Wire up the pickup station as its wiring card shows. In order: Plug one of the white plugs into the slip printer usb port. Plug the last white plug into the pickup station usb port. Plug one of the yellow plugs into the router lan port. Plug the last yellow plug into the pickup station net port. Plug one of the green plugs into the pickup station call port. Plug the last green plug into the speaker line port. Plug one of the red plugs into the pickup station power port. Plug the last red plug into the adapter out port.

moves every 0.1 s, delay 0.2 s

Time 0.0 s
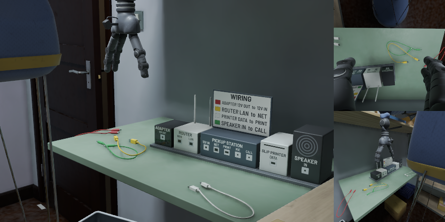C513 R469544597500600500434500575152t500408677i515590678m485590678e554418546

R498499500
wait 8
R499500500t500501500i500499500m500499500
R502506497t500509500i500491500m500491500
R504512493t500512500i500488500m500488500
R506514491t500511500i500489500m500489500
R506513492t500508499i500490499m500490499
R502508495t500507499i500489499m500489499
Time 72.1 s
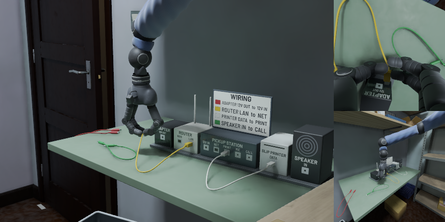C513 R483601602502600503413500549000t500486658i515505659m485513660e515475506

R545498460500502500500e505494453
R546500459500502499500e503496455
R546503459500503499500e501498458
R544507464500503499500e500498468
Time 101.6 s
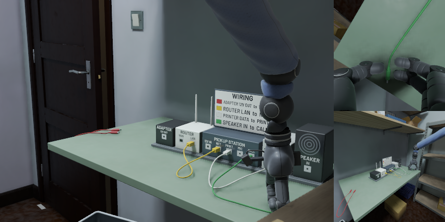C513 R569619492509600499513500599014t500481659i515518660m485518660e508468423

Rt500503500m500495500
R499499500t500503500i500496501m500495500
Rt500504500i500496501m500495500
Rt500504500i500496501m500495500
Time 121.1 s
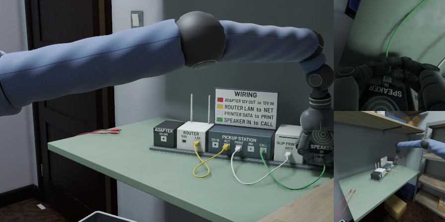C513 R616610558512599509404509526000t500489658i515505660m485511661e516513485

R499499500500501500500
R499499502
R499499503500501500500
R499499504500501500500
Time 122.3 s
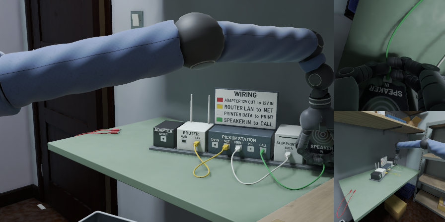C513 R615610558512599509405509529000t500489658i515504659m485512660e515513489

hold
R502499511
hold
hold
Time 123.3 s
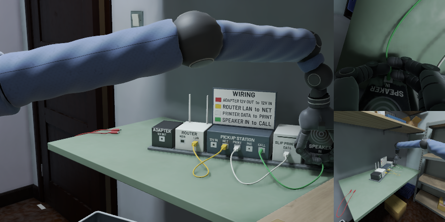C513 R615610559512599508405509530000t500490658i515505659m485513660e515513490

hold
hold
hold
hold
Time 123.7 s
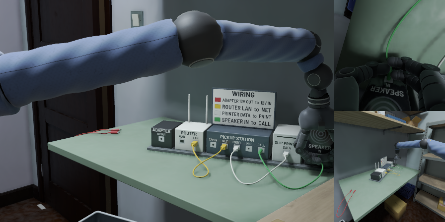C513 R615610559512599508405509529000t500491658i515505659m485513660e515513490

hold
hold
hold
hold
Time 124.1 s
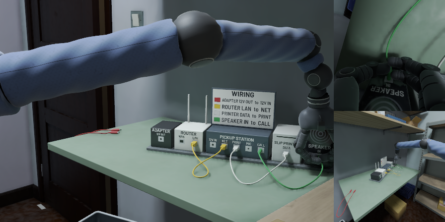C513 R615610559512599508405509529000t500491658i515505659m485513660e515513490

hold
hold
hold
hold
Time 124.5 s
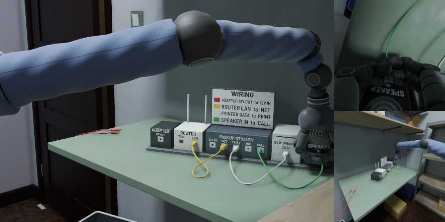C513 R615610560512599508405509529000t500491658i515505659m485514660e515513490

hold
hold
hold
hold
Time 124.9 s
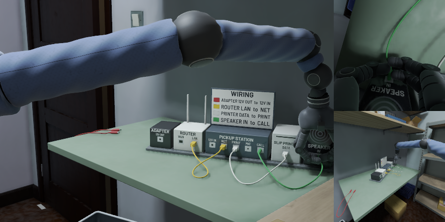C513 R615610560512599508405509529000t500491658i515505659m485514660e515513490

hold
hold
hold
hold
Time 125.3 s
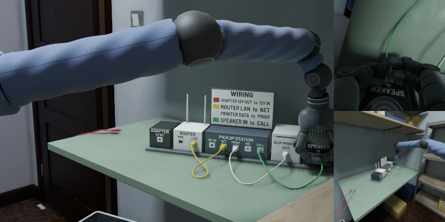C513 R615610560512599508405509529000t500491658i515505659m485514660e515513490

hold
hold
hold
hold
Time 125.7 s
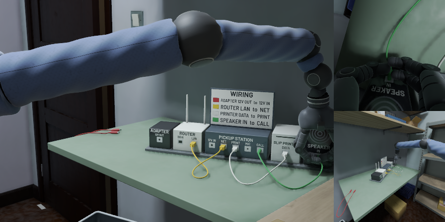C513 R615610560512599508405509529000t500491658i515505659m485514660e515513490

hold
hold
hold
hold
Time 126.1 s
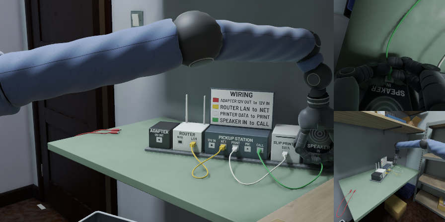C513 R615610560512599508405509529000t500491658i515505659m485514661e515513490

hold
Rt500501499i500498499m500492498
hold
hold
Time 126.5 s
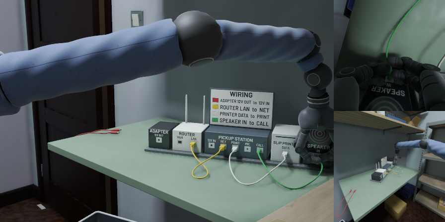C513 R615610560512599509405509529000t500491658i515505659m485514661e515513490

R503499507
hold
hold
hold
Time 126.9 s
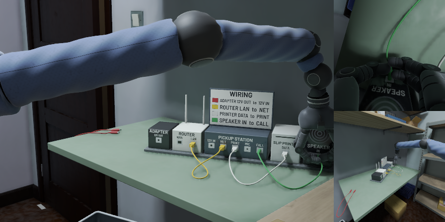C513 R615610560512599509405509529000t500491657i515506659m485514661e515513490

hold
hold
hold
hold
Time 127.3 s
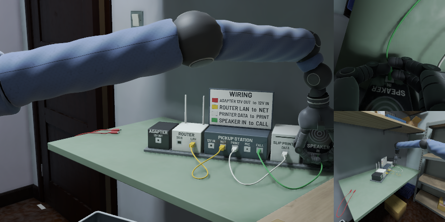C513 R615610560512599509405509529000t500491657i515506659m485514661e515513490

hold
hold
hold
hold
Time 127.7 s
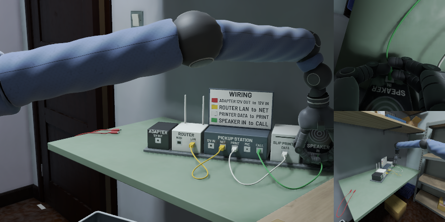C513 R615610560512599509405509529000t500491657i515506659m485514661e515513490

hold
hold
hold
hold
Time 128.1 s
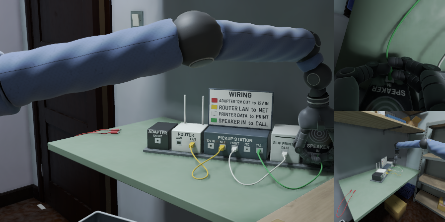C513 R615610560512599509405509529000t500491657i515506659m485514661e515513490

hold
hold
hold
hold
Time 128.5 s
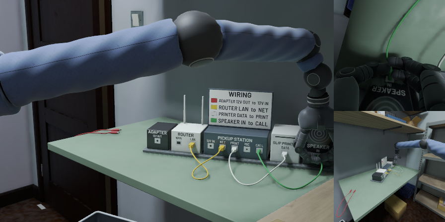C513 R615610560512599509405509529000t500491657i515506659m485515661e515513490

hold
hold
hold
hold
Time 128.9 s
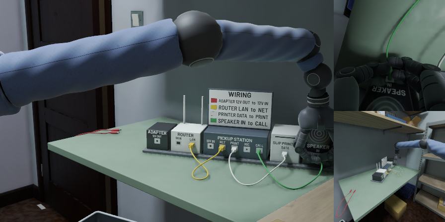C513 R615610560512599509405509529000t500491657i515506659m485515661e515513490

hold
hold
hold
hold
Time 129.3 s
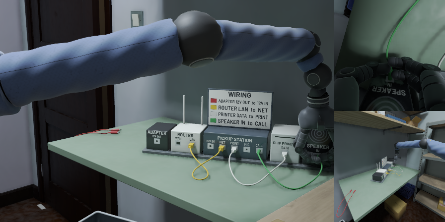C513 R615610560512599509405509529000t500491657i515506659m485515661e515513490

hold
R500499501
R498499498
R498500497
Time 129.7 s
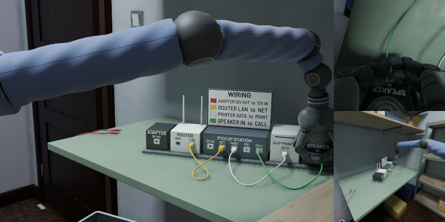C513 R615610560512599509405509529000t500491657i515506659m485514661e515513489

hold
hold
R499500498m500492498
Rt500499499i500502500m500496498
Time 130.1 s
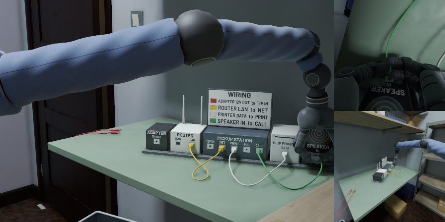C513 R615610560512599509405509529000t500490658i515505659m485513661e515512488

R499500497t500494501i500510501m500502499
R499499497t500490502i500514501m500506499
R498494495t500491501i500513501m500507499
R495487492m500506499
R488477490m500503500
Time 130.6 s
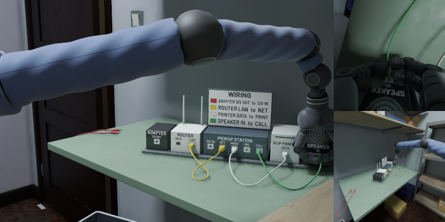C513 R615610559512599509405509529010t500483659i515514660m485517660e515512487

R478473492500499500500i500501500m500500501
R461481503499498500500
R447493514498498501500m500499500
R441499520497498501500e497489490
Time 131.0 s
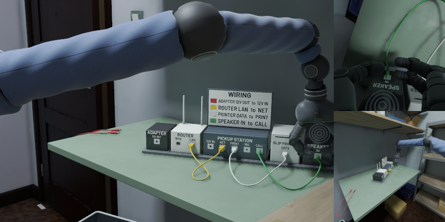C513 R610602556512599509405509529018t500479658i515520660m485520660e514507478

R441499521497497502500e494481497
R446499518e495485499
R454499514499498502500e498495500
R468499509
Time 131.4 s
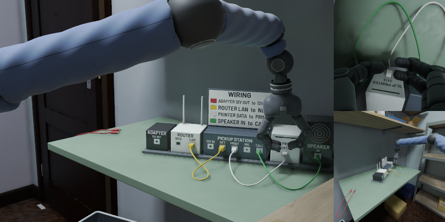C513 R583601564512599505404510525018t500479658i515520660m485519660e512498470

R481500506499500501500
R491499504
R496499502
hold
